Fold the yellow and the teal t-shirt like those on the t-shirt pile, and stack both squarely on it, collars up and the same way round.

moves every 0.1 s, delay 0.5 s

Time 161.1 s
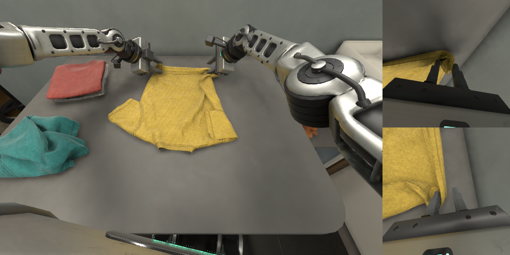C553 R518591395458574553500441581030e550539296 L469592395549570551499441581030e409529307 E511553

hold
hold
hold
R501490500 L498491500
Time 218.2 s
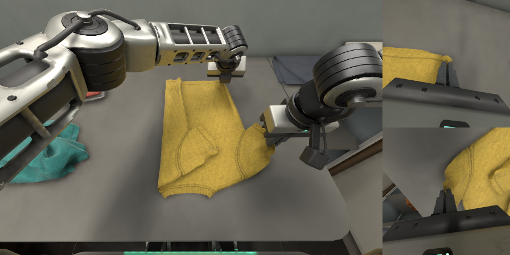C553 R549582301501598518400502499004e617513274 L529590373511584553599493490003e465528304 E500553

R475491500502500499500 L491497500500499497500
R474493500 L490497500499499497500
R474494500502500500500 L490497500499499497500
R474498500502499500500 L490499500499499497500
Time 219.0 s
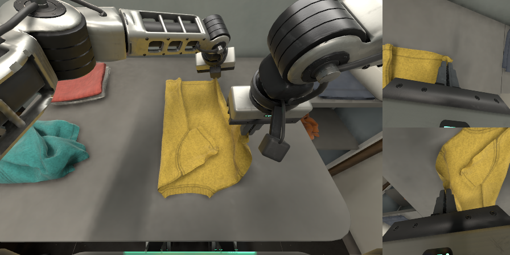C553 R530571301504597523400504499004e598501289 L522585373518584551598483493003e452525306 E500553

R475507500502500499500 L490503500499499496500
R476509500502500499500 L490504500499499497500
R477512500 L491505500499499497500
R479515500502500500500 L492506500499498497500
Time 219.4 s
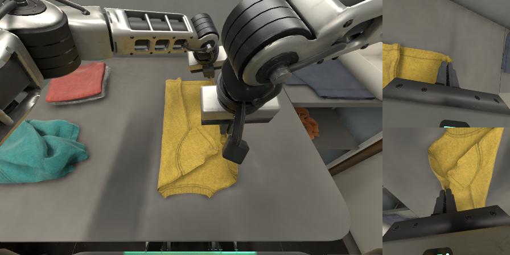C553 R518570301505597526400505499004e584498295 L517585373521584551598479495003e446525306 E500553

R481518500502500499500 L493506500499498496500
R483520500502499499500 L494507500499499496500
R486521500502499500500 L494508500499499496500
R490521500502500500500 L496508500499499496500
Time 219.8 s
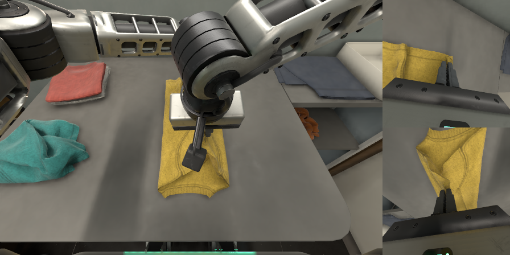C553 R507573300506596528400507499004e570498300 L513586373525583551596473496003e440526306 E500553

R493520499502500499500 L497507500500499497500
R496517500502500499500 L498506500500499498500
R498513500 L499506500499499498500
hold
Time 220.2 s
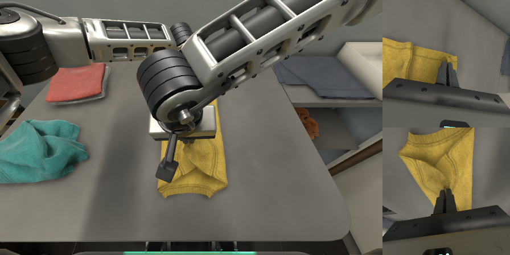C553 R498582300507595531400508499004e556503303 L510589373529582550594467499003e435529306 E500553

hold
R500500500
hold
R500500500500500500521 L500500500500500500521
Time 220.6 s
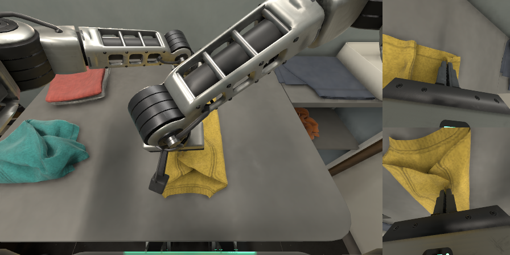C553 R495590300508594534400509499004e551508305 L508592372531581550593463501003e433531305 E500553

R498500500 L498500500
R496500500 L496500500
R495500500 L494500500
R495500500 L494500500
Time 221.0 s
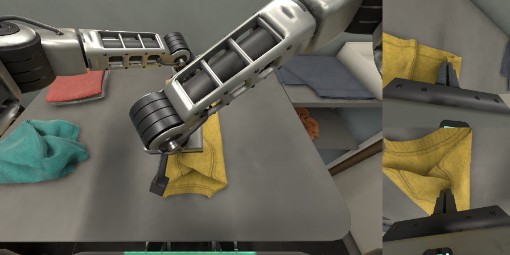C553 R495591300508594534400509499004e551508305 L508593373532581549593462502003e433531305 E500553

R494500499 L493500500
R493500499e493497499 L492500500
R493499500 L491500500
R493499501 L490500500
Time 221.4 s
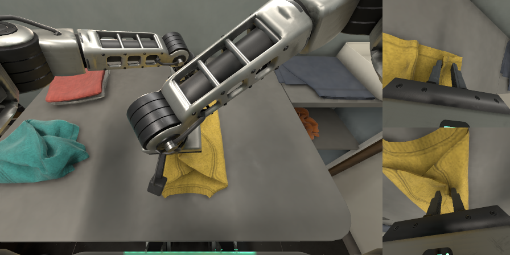C553 R494591300508594534400509499025e550508305 L507593373532581549593462502024e432531305 E500553

R492499500 L490501500
R493498500 L491499500
R496491500 L494491498
R499484500 L497483498
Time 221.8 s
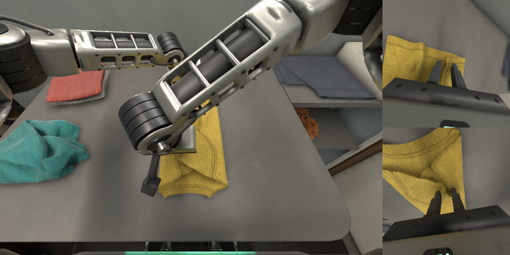C553 R491592300508594534400509499025e547508304 L503593373532581550593462502024e429531305 E500553

R500480500 L497480497e494487499
R500481500e502493498 L497482497e495487499
R500489500e502494498 L498489498
Re500497498 L500497500
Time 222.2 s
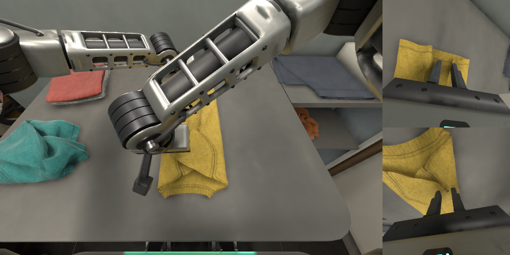C553 R488591300508594534400509499025e545508304 L500592372532581549593462502024e426531304 E500553

R500500500
hold
R501499500 L499499500501501500500
R509498501500502501500 L494498499500503501500
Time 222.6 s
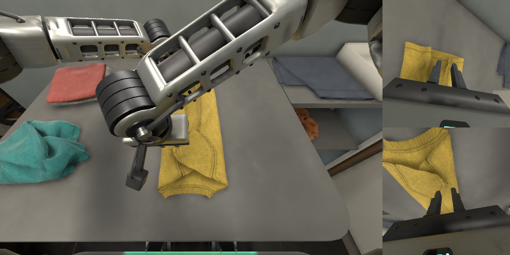C553 R488583300508594534400509499025e547504303 L499584371532581550593462502024e423526303 E500553

R518496502499504503500 L487495497500505502500
R528493503497507505500 L481492496500508503500
R534491504496508506500 L476490495499511504500
R540490506496510507500 L472488495499513505500
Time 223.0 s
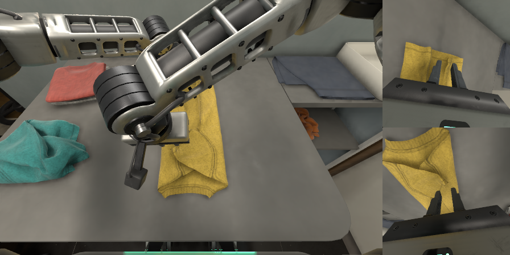C553 R488582300508594534400509499025e547503303 L499584371532581550593462501024e423526303 E500553

R544489508496511508500 L469487494499514506500
R545489509496512508500 L468488493499516507500
R543490510495512508500 L469488493499517507500
R539491513495512509500 L472490494499517506500
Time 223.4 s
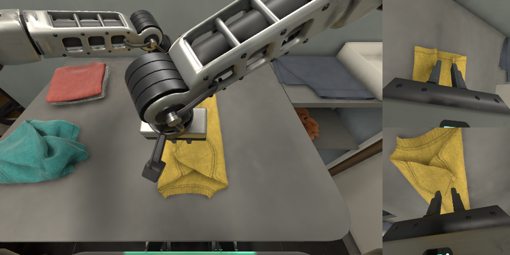C553 R499579302504595530400502508025e562502303 L491581370534582545594467490024e416524300 E500553

R534493514495513509500 L476491496499517506500
R526495515495513509500e534508476 L481494496499517507500
R518497516495513508500 L486496496500517507503
R511498516494514507500 L490499497501516505500
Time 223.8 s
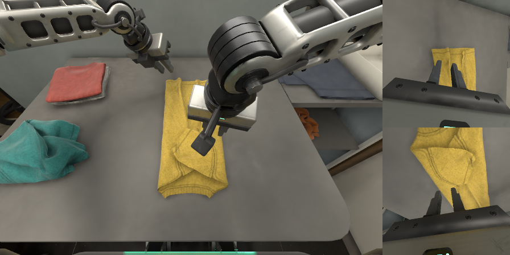C553 R516575305498597525403492523025e583503298 L479576367535586537592474472024e409523297 E500553

R507500516493515506503 L493500498502515502500
R505500518493516506500 L495501498502515501500
R505500519493516505503 L496500499502515501503e500501500
R504500521493516505500 L497501498503515501500
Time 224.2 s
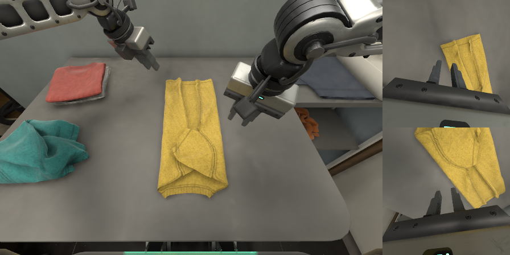C553 R530572312487598518413480545025e606508285 L468572364535590526583483446027e404522294 E500553

R503501523493515506500 L497501498503515501500
R503501524493515506500 L496501498502515501500
R503501526493516505504 L497501498502516501504
R503501528493516505500 L497501498503516501500
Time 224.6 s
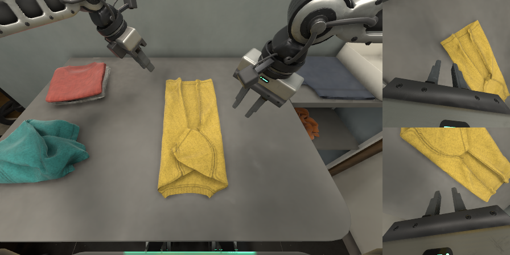C553 R533572320482598511428479566030e608511284 L466572364538590520568487428030e404523293 E500553

R503501529493515506500 L497501499503515500500
R502501530494515506500e490502509 L498501499502515500500
R501502531494516505504 L499502499502515501504
R501502533493516505500 L498503499503515501500
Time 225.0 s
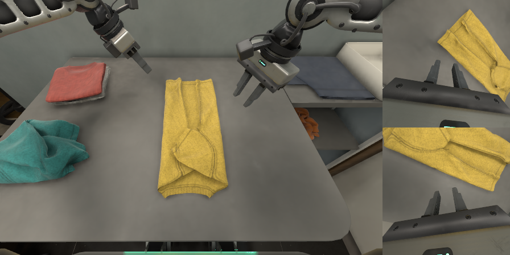C553 R534572330475597505447482583034e606513287 L464572363541590515550491414034e404524293 E500553

R502503533493515506500 L498502499503515501500
R501503532494514505500 L499502500502514501500
R501502529495513504500 L500503500502512501500
R500502524496510504500 L500503500502510501500
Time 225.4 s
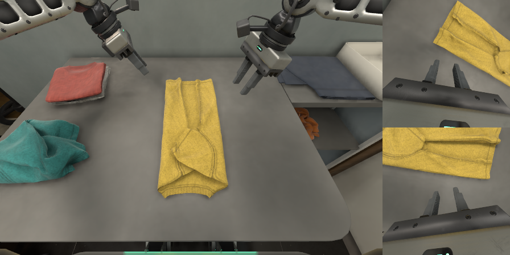C553 R535573344468595501470488595038e602515291 L463573362543590508529495404038e405526294 E500553

R500502518497507503503 L500502500501507500503
R500501510498504501500 L500501500500504500500
hold
hold
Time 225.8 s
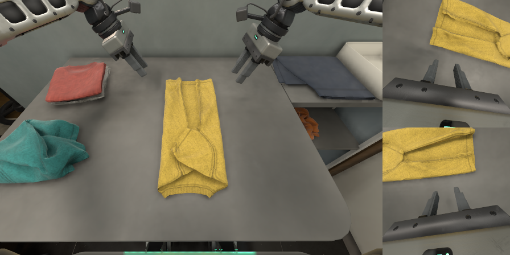C553 R535574356461592499489496599038e596518295 L463574362543590503510499401038e407526296 E500553

hold
hold
hold
B503500500
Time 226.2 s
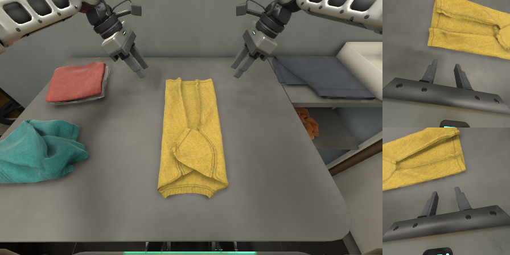C553 R535574362458591499499501600041e590520299 L463575362543590500500500400041e409527297 E500553

B510500500
B516500500
B513500500
hold
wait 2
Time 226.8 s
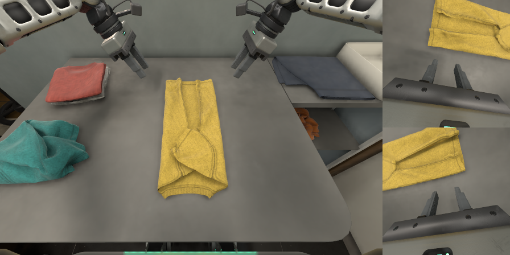C553 R535574363458591499499500600041e591520299 L463574362543590500501500400041e408527296 E500553

hold
hold
hold
R495503502 L505503502
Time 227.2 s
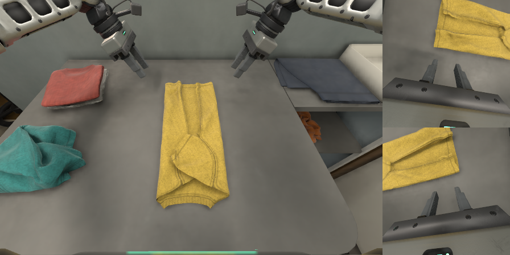C553 R535574363458591499499500600041e591520299 L463574362543590500501500400041e408527297 E500553

R490506505 L510506505
R485509507 L515509507
R481511509 L517511509
R478514510 L520514510
R477516511 L522516511
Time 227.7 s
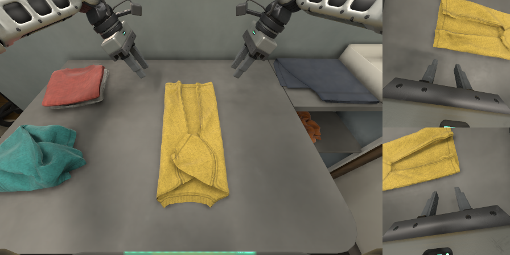C553 R535574363458591499499500600041e590520299 L463575362543590500501500400041e409527297 E500553

R477518510 L522518510
R479520509501500501500 L521519509
R482520507 L518521507
R486520505 L514520505
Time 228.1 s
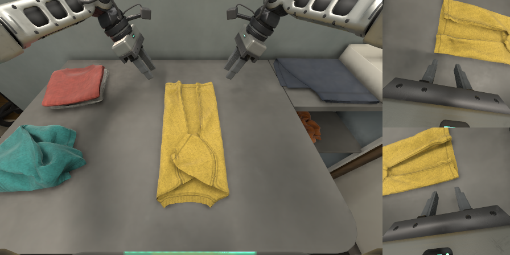C553 R529578365458591499499501600041e584522302 L469578365543590500501500400041e414529300 E500553

R490517503 L509517502
R494513501 L506513502
R498507500 L503507501
L501502500500500501500
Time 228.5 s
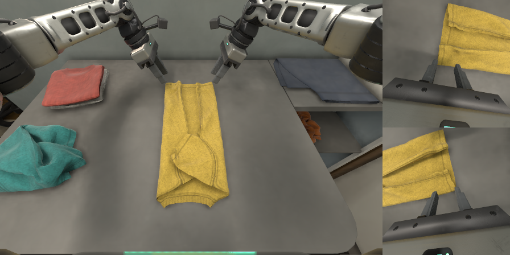C553 R519586370458591499499500600041e573528306 L478586369543590500501500400041e425533303 E500553

R500500500
hold
hold
R499501500 L500501500
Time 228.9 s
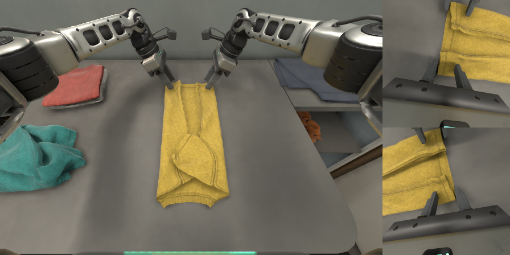C553 R514594371457590499498500600041e567533306 L483594371543590500501500400041e432537305 E500553

L501502500
R499502500 L501503500
R499502500 L501503500
R499502500500500500495 L501503500500500500495
R500502499 L501502499
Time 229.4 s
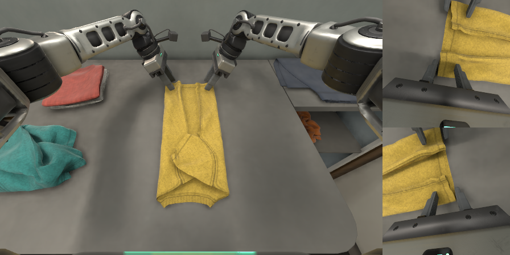C553 R514594371458591500499500600041e567533306 L483594371542591500501500400041e432536305 E500553

R500502499500500500491 L501502498500500500492
R500501499
R500501498500500500487 L501502498500500500496
R500501498 L501503498
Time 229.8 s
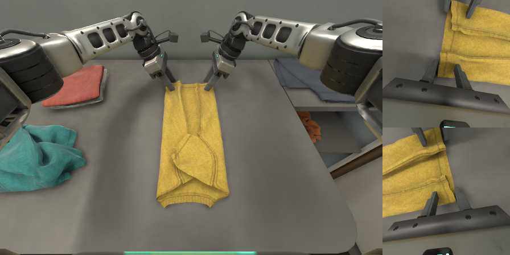C553 R514595371458591500499500600041e567533307 L483595371542591500501500400041e432537305 E500553

R499502499500500500496 L501504498500500500497
R499503499 L501504498
R499503498500500500496 L501504498500500500496
L501504498
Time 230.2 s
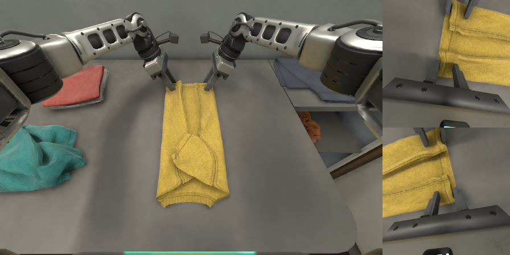C553 R514595371457590499498500600032e567533307 L484595370542591500501500400032e432537305 E500553

R500503498500500499496 L501505498500500500496
L501505498
R500504499499500500496 L500505498500500500496
R500504498 L501505497
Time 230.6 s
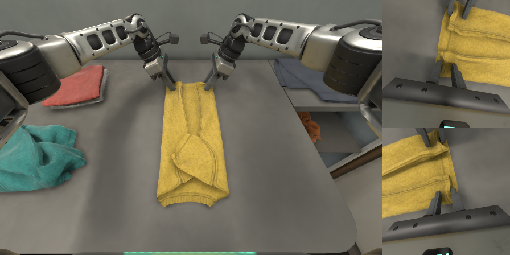C553 R514595370457590500499500600020e569533306 L484595370542591500501500400020e431537305 E500553

R500504498500500500497 L501506497499500500497
R500505498
R499505498500500500497 L500506498499500501497
L501506497
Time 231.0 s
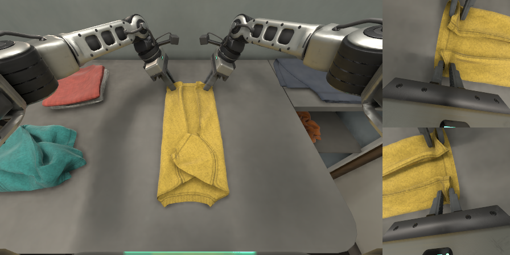C553 R513595369458591500499500600012e569533306 L484595369542591501501500400012e429537304 E500553

R500505498 L501506497
R500505497499500499500 L500506497500501500500
hold
R500505498499500499490 L500506498499500500490
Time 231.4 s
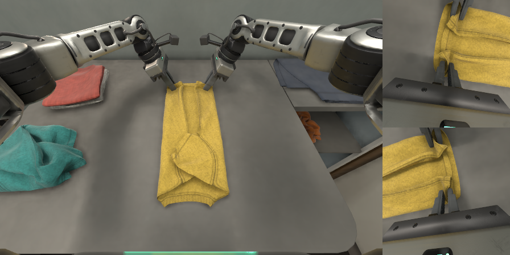C553 R513595369457590500499499600006e570533306 L484595369543590501501500400006e429537304 E500553

hold
hold
hold
R500498499 L500499498
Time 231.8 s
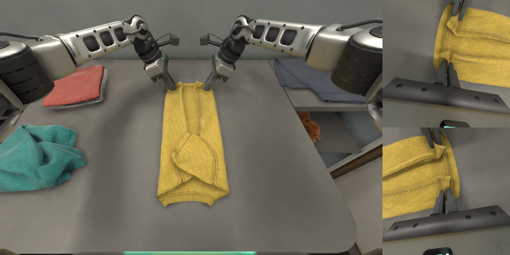C553 R513595368457590500499499600006e571532306 L484595368542591501501500400006e428537304 E500553

R501490498499499500500 L500491497
R501480496 L500480496499500501500
R500471494499500500500 L501472494498500501500
R500468491498500500500 L501468490498500500500
R501467488497500500500 L501467487498500500500
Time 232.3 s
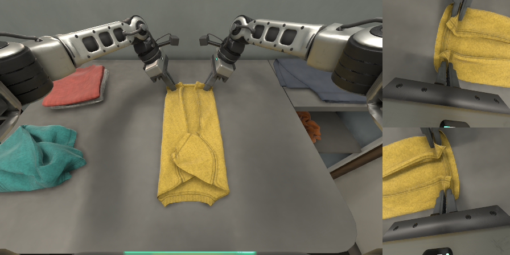C553 R513595368458591500499500600005e571532306 L484595368543590501501500400004e428538304 E500553

R501467484 L500467484498500500500
R501468480498500500500 L501469480498501500500
R500471476 L501472476498501500500
R500474474498500501500 L501474474498500500500
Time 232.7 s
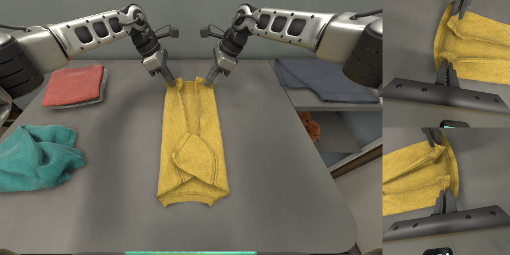C553 R513586365458591498499501600004e575526305 L485586365541591499501498400004e424532303 E500553

R501477472 L500476471498500500500
R501479470498500500500 L501479470498500500500
R501481468498499500500e516485489 L501481468498500499500
R501484466497499500500 L501484467498500499500
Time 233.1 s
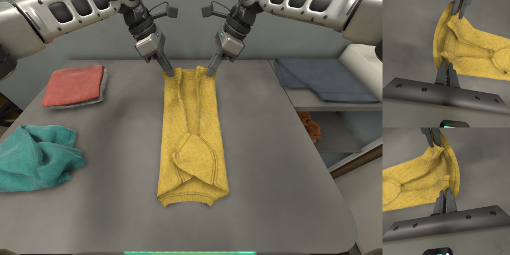C553 R514571358458591495499504600004e582518302 L485572357542591496501495400004e418525301 E500553

R501488465 L500488465498500500500
R500492464498500500500 L501493464498501500500e485493490
R500497463498500500500 L501497463498501500500
R501500463498500500500 L501500463497500500500
